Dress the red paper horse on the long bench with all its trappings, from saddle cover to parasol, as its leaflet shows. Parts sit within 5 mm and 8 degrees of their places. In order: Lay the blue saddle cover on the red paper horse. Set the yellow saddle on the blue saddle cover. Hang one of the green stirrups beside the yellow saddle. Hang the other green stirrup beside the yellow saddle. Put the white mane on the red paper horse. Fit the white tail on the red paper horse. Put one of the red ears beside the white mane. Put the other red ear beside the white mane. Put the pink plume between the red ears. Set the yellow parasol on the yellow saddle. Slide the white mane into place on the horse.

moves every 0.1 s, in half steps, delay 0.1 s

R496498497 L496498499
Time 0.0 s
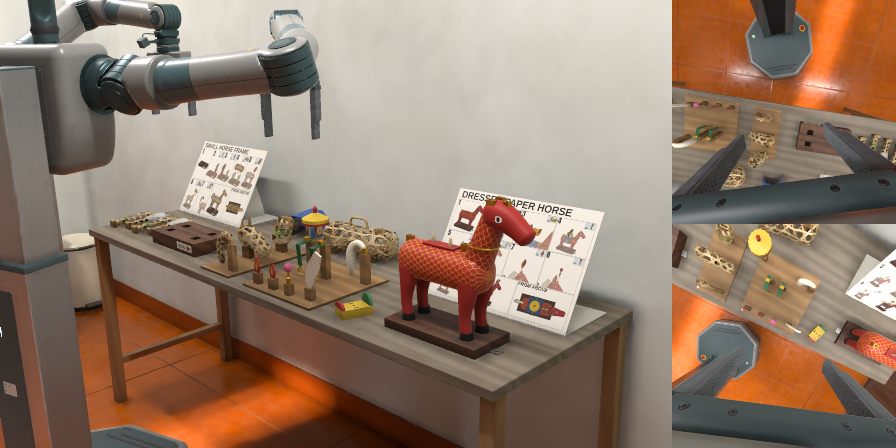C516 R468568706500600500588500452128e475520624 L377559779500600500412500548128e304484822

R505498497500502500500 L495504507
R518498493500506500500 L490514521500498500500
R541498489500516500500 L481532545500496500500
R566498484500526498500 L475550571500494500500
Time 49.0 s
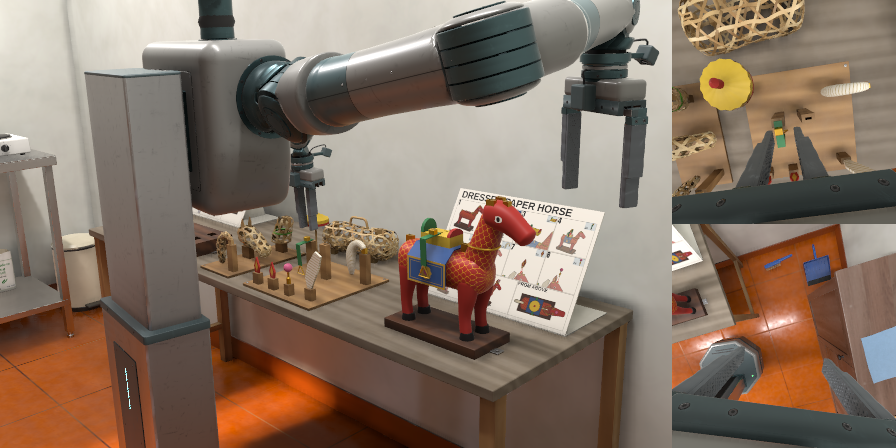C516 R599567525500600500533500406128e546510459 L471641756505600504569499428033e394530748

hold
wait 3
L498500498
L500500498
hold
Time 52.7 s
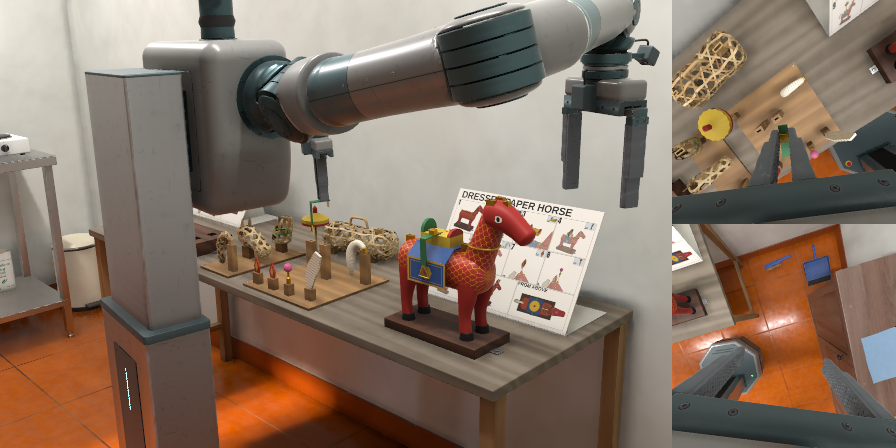C516 R599567525500600500533500406128e546510459 L486615740505600504523503403015e402523749

L545474447502546502500e560476503
L545474447502546502500
L545474447500546502500
L545474447500546502500
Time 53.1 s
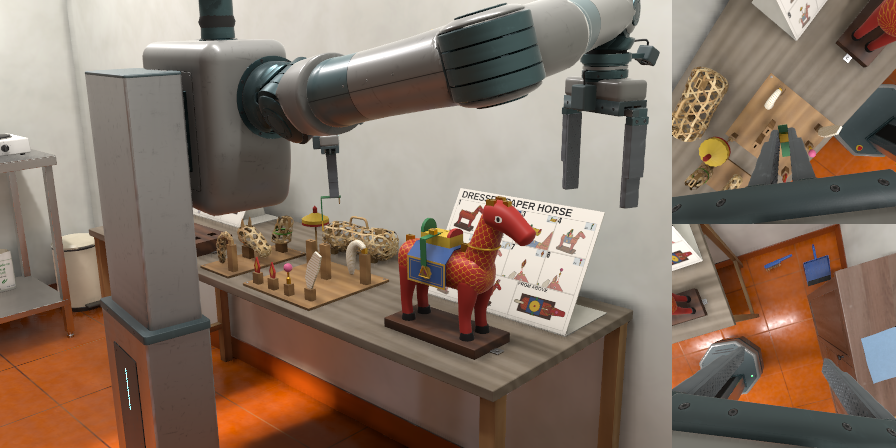C516 R599567525500600500533500406128e546511459 L494611732504600504495504400015e412520749

L545476447500548502500
L545476447500548502500
L545474447500548502500
L545474447502546502500e567480492
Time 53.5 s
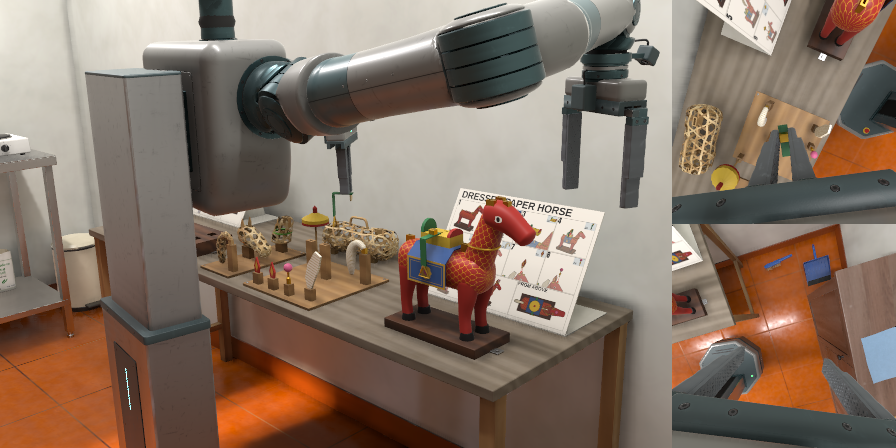C516 R599567525500600500533500406128e546511459 L502607723504600503467504406015e422517749

L543474447502546502500e569478489
L543474447500546502500e565480488
L543476447500546500500e564482486
L545474447500548500500
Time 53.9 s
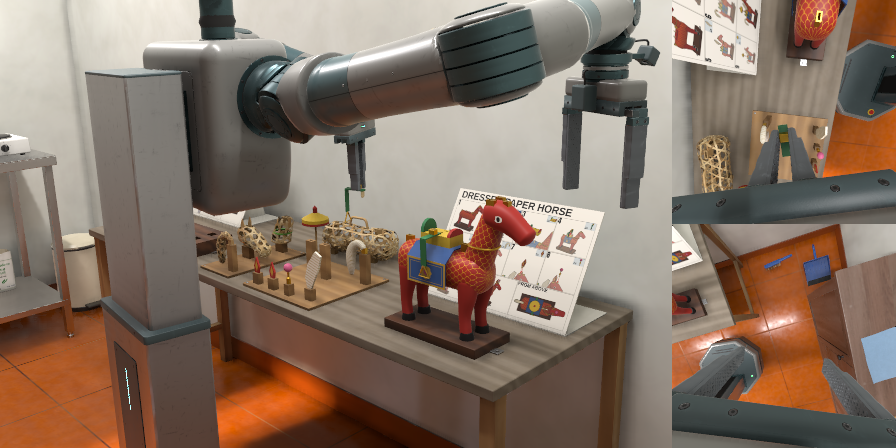C516 R599567525500600500533500406128e546510459 L509603715503600503445504416015e431514748

L544474449500548500500
L544474449500548502500
L542476449500546502500
L545476447500546502500
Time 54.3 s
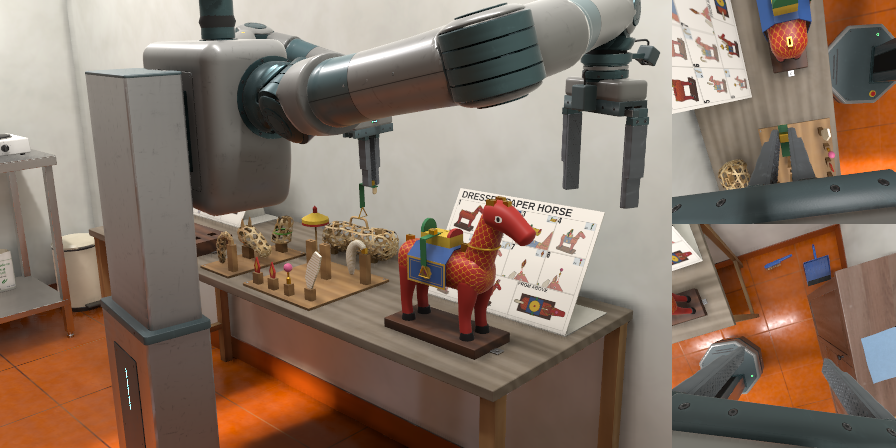C516 R599567525500600500533500406128e546510459 L518599705503600502422503438015e444511744

L543476447500546500500
L543474447500546500500
L542474449500546500500e562482471
L542474449500548502500
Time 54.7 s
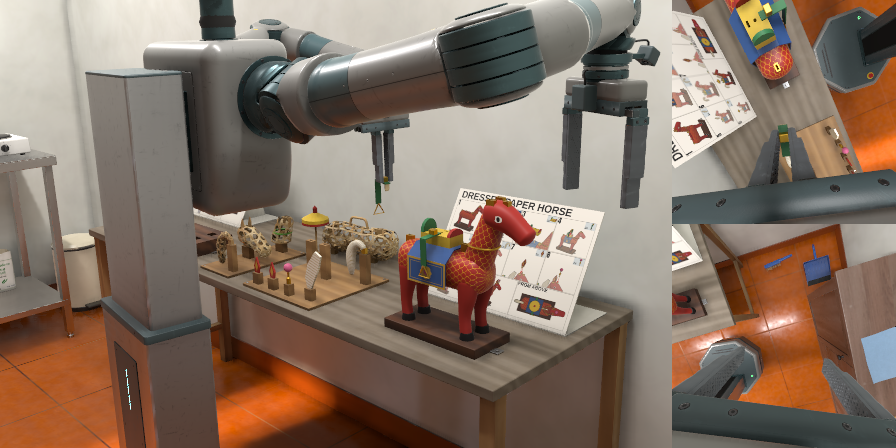C516 R599567525500600500533500406128e546510459 L526594696502600501408503462015e455509740

L544474449500548502500
L545478447500548500500
L545478447500546500500
L542482449500546500500
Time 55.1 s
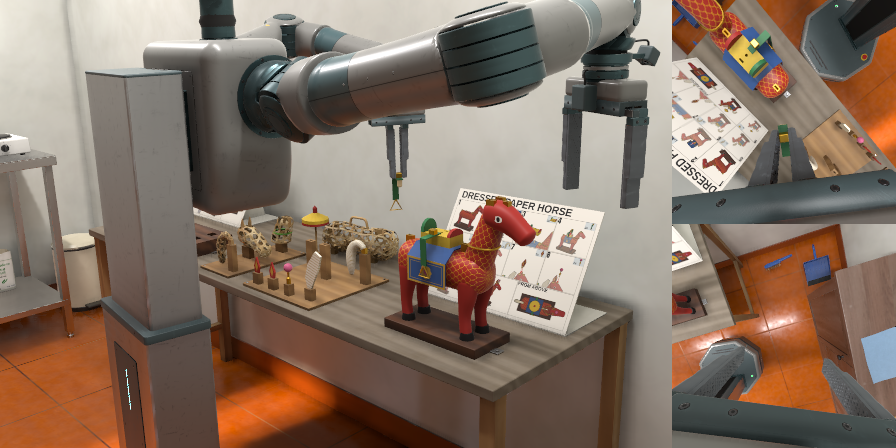C516 R599567525500600500533500406128e546510459 L534591688502600501401502486015e463507736

L542482449500546500500
L542486449500546500500
L542488449500546500500
L543492447500548500500
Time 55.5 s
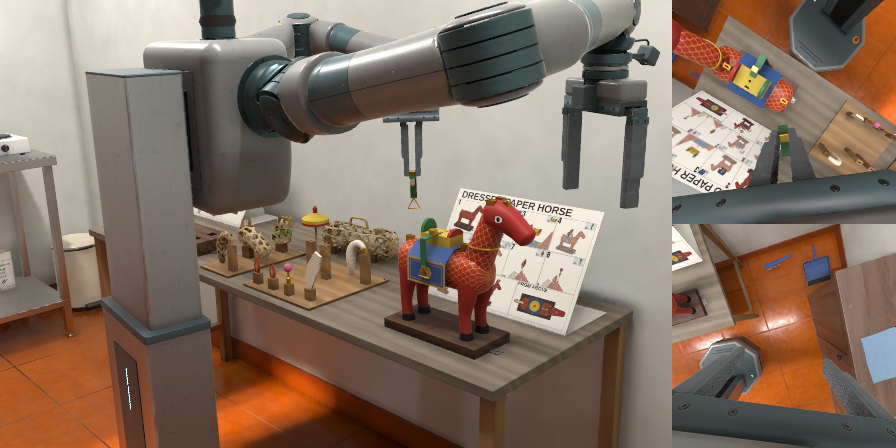C516 R599567525500600500533500406128e546510459 L542588679501600501401501514015e472506730

L543494447500548500500e559502454
L545498447500548500500
L544500449500546500500
L544504449500546500500
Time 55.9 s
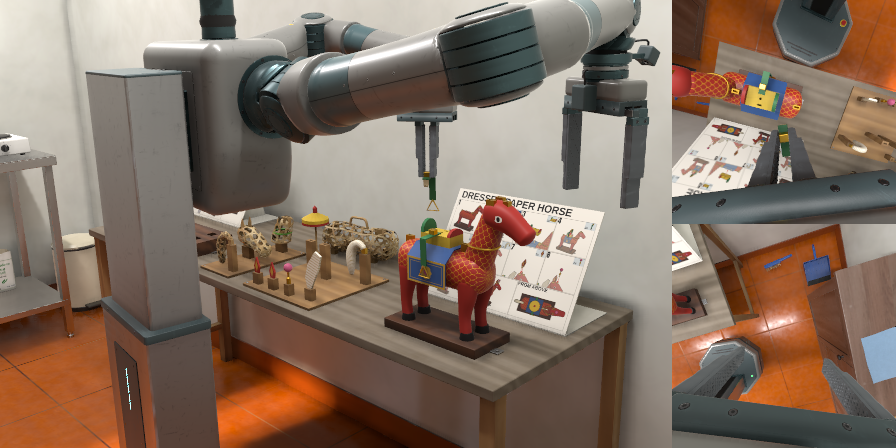C516 R599567525500600500533500406128e546510459 L550588670501600500409500541015e482507723

L542508449500546500500
L540524451500544500500
L537542456500540500500
L526558468500530498500
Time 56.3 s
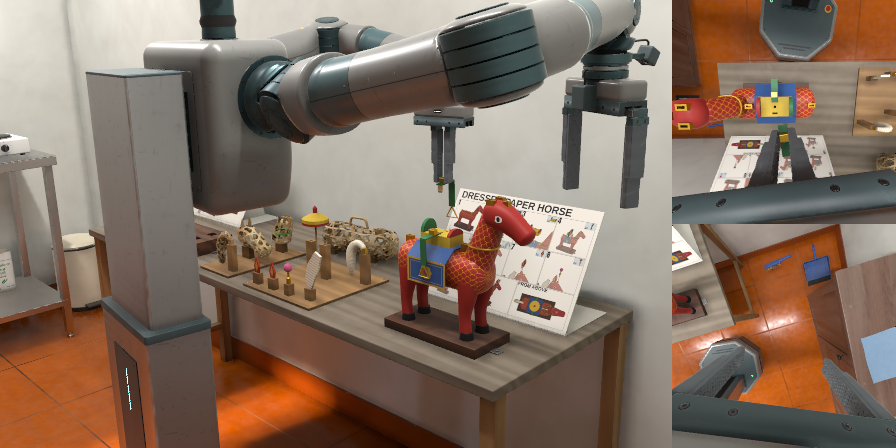C516 R599567525500600500533500406128e546510459 L558592661500600500425500566015e493511714

L514566482500518498500
L503566494
L498562500
L496554499
